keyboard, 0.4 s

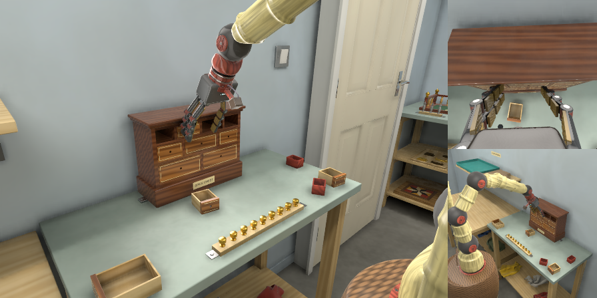R -65 248 821, -32 87 38, 77 0 64, 87. Base. Camera 462, 0 35 94, 100 0 0

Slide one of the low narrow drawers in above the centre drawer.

> a11 f13 s47 k3 e12 l3 z6
